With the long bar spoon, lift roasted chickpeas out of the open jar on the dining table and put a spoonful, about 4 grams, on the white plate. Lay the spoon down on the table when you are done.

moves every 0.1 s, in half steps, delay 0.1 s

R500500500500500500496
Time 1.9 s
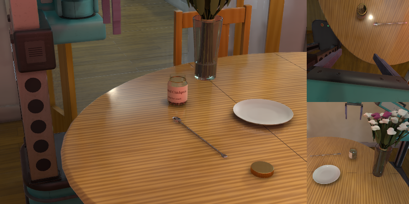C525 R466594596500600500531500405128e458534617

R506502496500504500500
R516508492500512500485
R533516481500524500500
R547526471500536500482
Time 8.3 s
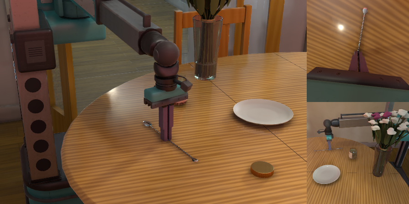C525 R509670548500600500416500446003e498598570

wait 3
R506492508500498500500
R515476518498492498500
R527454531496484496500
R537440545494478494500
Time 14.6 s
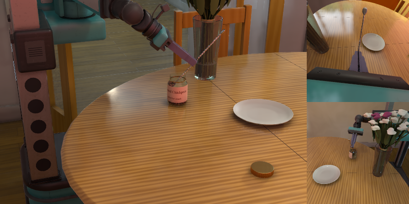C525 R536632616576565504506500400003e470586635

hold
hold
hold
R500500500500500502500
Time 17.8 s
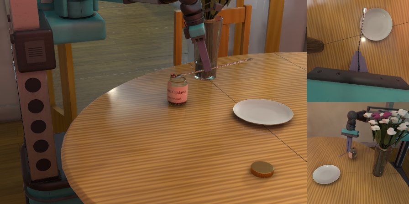C525 R547637612528596501491504401003e511572629

hold
hold
hold
hold
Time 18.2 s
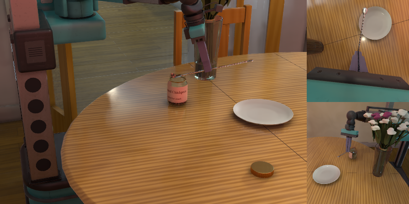C525 R547637612527596502489505401003e511572629

hold
R500492504498498494500
R500482508498494486500
R496472512495490476500
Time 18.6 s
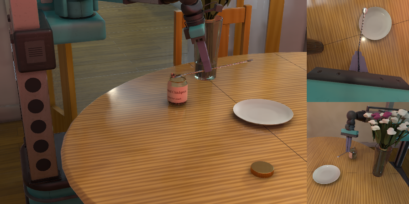C525 R548637612529596501490504401003e511572629

R495466516495488468500
R493464518495486466500
R491464516497486464500
R488464514497488464500
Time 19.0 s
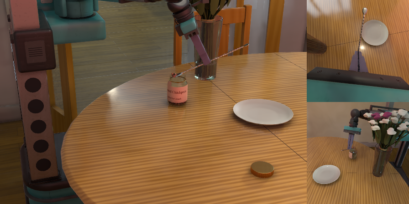C525 R546630615547588501499502400003e498571633

R484466510499490462500
R480470505501494462500
R478476501503498462500
R478488499503500462500
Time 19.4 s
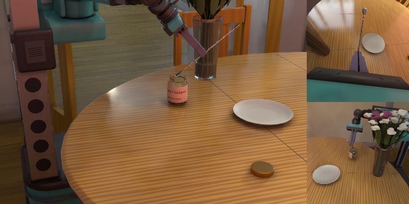C525 R543623617569572504506500400003e481575635

R476498499503500462500
R472506497503500462500
R470508497503500462500
R470508499503500462500
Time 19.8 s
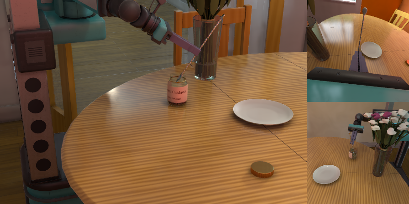C525 R538622617586551505506500400003e466586635

R472508499503500462500
R470510499503500462500
R470514499503500464500
R476518499501500472500
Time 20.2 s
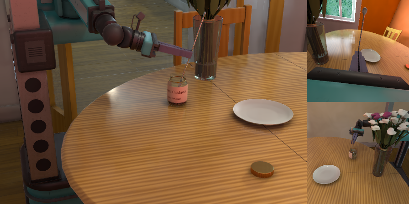C525 R532624616597525506506500400003e455602635

R486524498502500484500
R494530498500500496500
R498534500500500506500
R502532502498500514500
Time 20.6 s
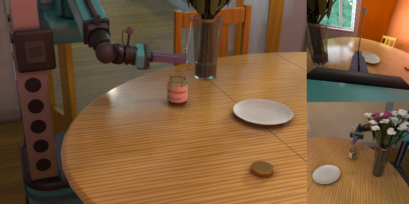C525 R528629616599511506506500400003e451614634

R504528502499500520500
R504520500499500526500
R506514500499500532500
R510502500497500534500
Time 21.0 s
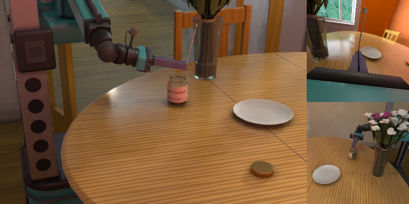C525 R528635616597524506506500400003e452612635

R514492502497500532500
R516488502497500530500
R518486501497500530500
R520488501499500530500
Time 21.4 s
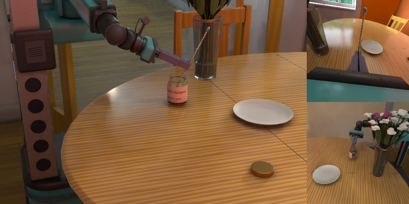C525 R531634616589546505506500400003e459599635

R520490501499500530500
R516494500499500524500
R512496500498500516500
hold
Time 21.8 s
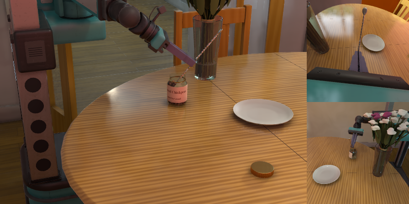C525 R535632616578563505506500400003e469587635

R502498502
hold
hold
hold
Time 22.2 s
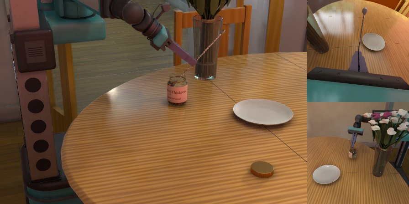C525 R536632616576565505506500400003e470586635

hold
hold
hold
hold
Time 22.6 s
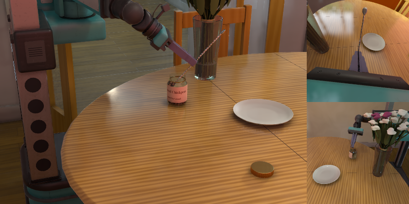C525 R536632616576565505506500400003e471586635

hold
hold
hold
hold
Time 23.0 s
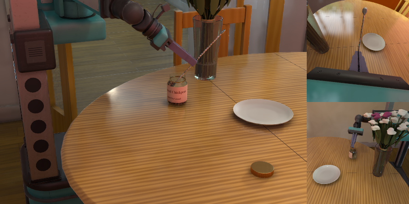C525 R536632616576565505506500400003e470586635

hold
hold
R504500500500500506500
R510500502498500510500
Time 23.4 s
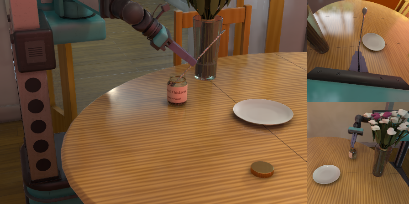C525 R536632616576565505506500400003e470586635

R516500502498500516500
R518500501499500522500
R520502501499500524500
R518502501499500524500
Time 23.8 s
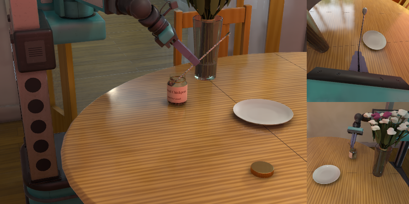C525 R539632617568573504506500400003e478581635

R518504501499500522500
R518502503499500520500
R518502501499500518500
R516504502499500518500
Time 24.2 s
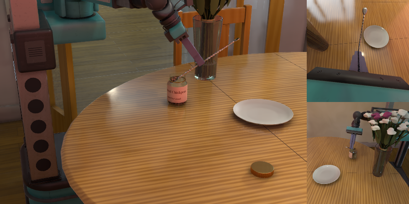C525 R542633617556583503506500400003e489576635

R514506502499500518500
R514506502499500518500
R510508500499502520500
R508512498501504520500
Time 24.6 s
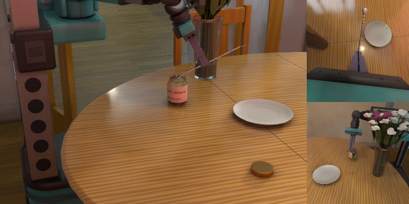C525 R545634617544590503506500400003e498573635

R508514488503512520500
R507512478505520518500
R505508474506522514500
R501506478506518510500
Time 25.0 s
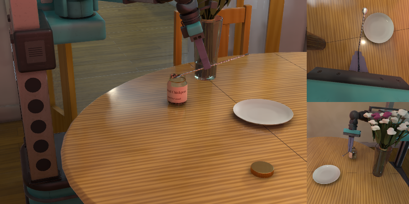C525 R547636615531595501498502400003e508572632

R500504486504510506500
hold
hold
hold
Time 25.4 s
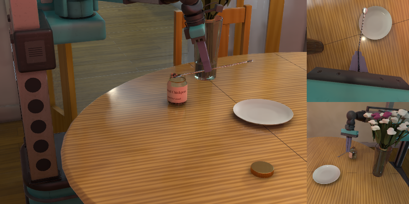C525 R547637612527596502489505401003e512572629

hold
hold
hold
hold
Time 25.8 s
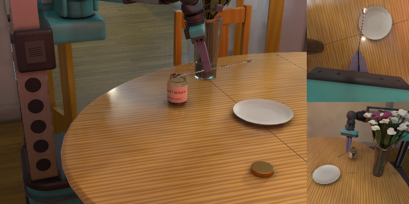C525 R547637612527596502489505401003e511572629

R500500496500504500500
R502500492502510502500
R502502488504514504500
R504504486504516506500
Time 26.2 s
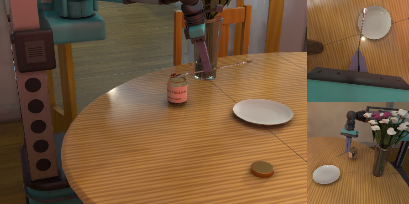C525 R547637611527596501486505401003e512572628

R502504486504516506500
R502502486502514504500
R502502486502514504500
R502504484504516506500
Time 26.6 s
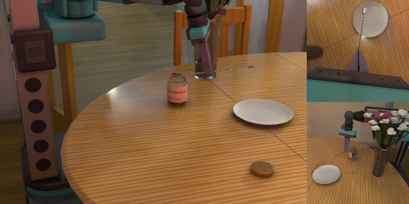C525 R548638608523597501475507403003e515572625

R499504482504520508500
R497506478502522510500
R495508476502526512500
R491512472502530514500
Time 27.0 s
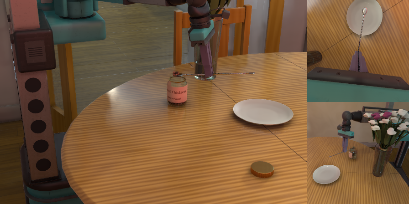C525 R548639604519598501462508408003e518572622

R489512470502532516500
R485510470502530516500
R485506474502528516500
R485504478502524514500
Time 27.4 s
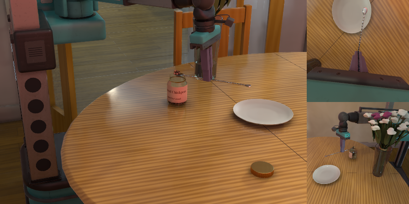C525 R545641598508600500442505419003e523573617

R488500484500518510500
R492498492498512506500
hold
R500498500
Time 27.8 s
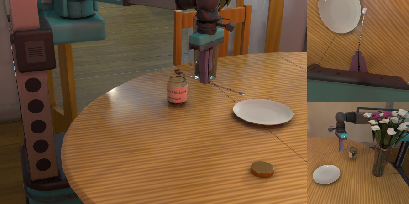C525 R543642595501600500431500428003e526573613

hold
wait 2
R502500496502502502500
R504500492502506504500
R506500488502508504500
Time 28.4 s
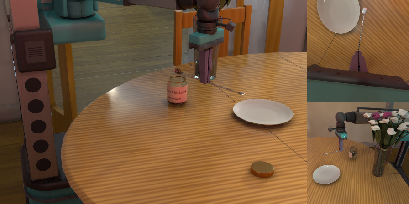C525 R543641595500600500430500428003e526573613

R508498486502510502500
R509498480502514502500
R513496476502518502500
R515496474502520500500
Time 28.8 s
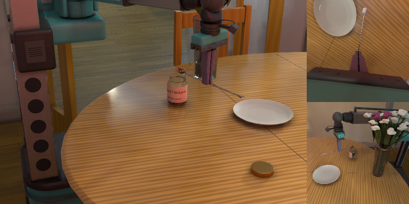C525 R544641591498600502425500434003e529573609

R517496469500522500500
R517496467500524500500
R517498467500526500500
R517500467500528498500
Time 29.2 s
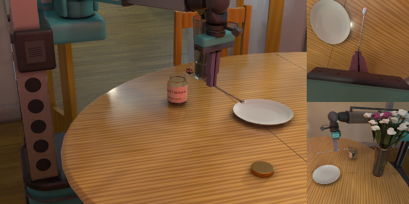C525 R547641585498600503415500447003e533572602

R517502467498528498500
R515504470498528500500
R515506472498528500500
R513508474498528498500
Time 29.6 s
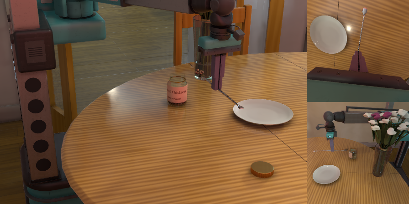C525 R551641579499600503406500465003e535572595

R513508474498526498500
R513510476498526500500
R513510478498528500500
R513510480498528500500
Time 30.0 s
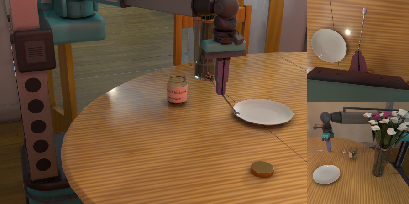C525 R554643573500600502401500484003e538574591

R511510480498528500500
R511512482498526500500
R511512484498526500500
R514512486498528500500
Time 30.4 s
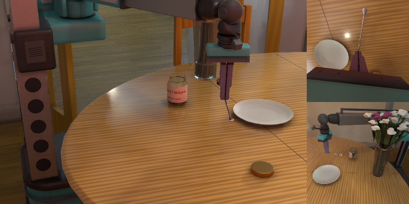C525 R556645569500600501400500504003e540576587

R514514488496528500500
R514518488496528500500
R514518490496528498500
R514520492496530498500
